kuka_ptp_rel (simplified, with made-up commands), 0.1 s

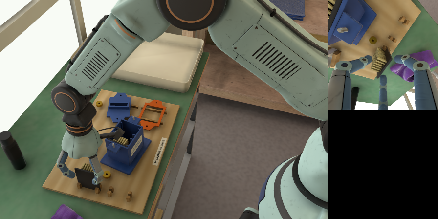R joints -26 43 93 8 37 -93, 452 273 85, -6 13 -99, -38 91 14, 58, tips 0 -37 147, 33 19 147, -32 18 147. Torso joints 271. Base. Camera 4 525 814, 42 -55 -72, -79 -62 1

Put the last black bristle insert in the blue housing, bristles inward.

GRIP(52.2)
SET_thumb({thumb_x 0.0, thumb_y 6.4, thumb_z 0.9})
SET_index({index_x -4.0, index_y -2.1, index_z 1.0})
SET_middle({middle_x 2.9, middle_y -1.8, middle_z 1.0})
